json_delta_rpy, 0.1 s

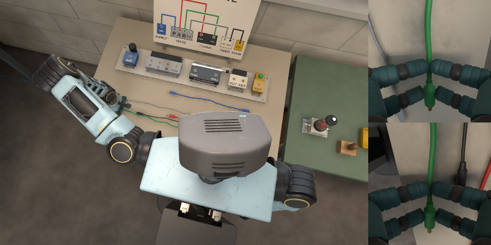R 250 -18 19, 0 0 -100, 100 -8 0, 0, tips 19 -7 109, 19 9 109, -19 13 108, -19 -13 109. L 290 462 20, 0 0 -100, -100 9 0, 0, tips 19 8 109, 19 -9 109, -19 -13 109, -19 13 109. Base. Camera -9 57 1136, 27 6 -96, 24 -97 0

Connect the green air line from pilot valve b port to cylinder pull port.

{"right": {"position": {"x": 3.1, "y": 0.5, "z": 8.7}, "rotation": {"roll": 0.7, "pitch": -0.8, "yaw": -0.5}, "thumb": {"thumb_x": 0.0, "thumb_y": 1.5, "thumb_z": -1.6}, "index": {"index_x": 0.0, "index_y": -2.8, "index_z": -1.6}, "middle": {"middle_x": 0.0, "middle_y": -2.8, "middle_z": -1.7}, "ring": {"ring_x": 0.0, "ring_y": 2.7, "ring_z": -1.6}}, "left": {"position": {"x": 1.9, "y": -2.1, "z": 8.3}, "rotation": {"roll": -0.9, "pitch": -0.6, "yaw": 0.5}, "thumb": {"thumb_x": 0.0, "thumb_y": -2.1, "thumb_z": -1.0}, "index": {"index_x": 0.0, "index_y": 3.8, "index_z": -1.9}, "middle": {"middle_x": 0.0, "middle_y": 2.5, "middle_z": -2.2}, "ring": {"ring_x": 0.0, "ring_y": -2.5, "ring_z": -2.2}}}
